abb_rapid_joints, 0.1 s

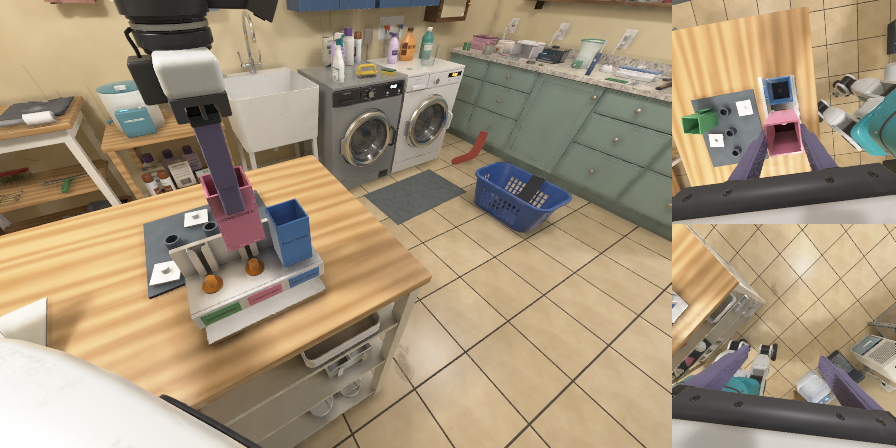R joints -15 137 43 104 -41 94 -139, 359 -256 323, 0 0 -100, 0 -100 0, 128. L joints 143 59 -114 114 122 -101 14, 356 280 259, 0 1 -100, -62 -78 -1, 55. Torso joints 373. Head 23 43. Camera 146 32 468, 67 28 -68, 39 -92 0
T_ROB_R: MoveAbsJ [-14.8,137.4,43.0,104.1,-40.9,94.4,-139.1], vmax, fine, tool0;
T_ROB_R: g_MoveTo 128.0;
T_ROB_L: MoveAbsJ [142.7,59.3,-113.6,113.8,121.9,-101.1,13.6], vmax, fine, tool0;
T_ROB_L: g_MoveTo 55.0;
Set_torso [373.3];
Set_head [22.8,43.1];

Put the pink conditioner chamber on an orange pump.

T_ROB_R: MoveAbsJ [-14.7,137.3,43.0,104.2,-40.9,94.4,-139.1], vmax, fine, tool0;
T_ROB_L: MoveAbsJ [140.9,60.6,-114.2,115.9,120.1,-99.1,14.1], vmax, fine, tool0;
T_ROB_L: g_MoveTo 44.0;
Set_head [22.9,43.1];
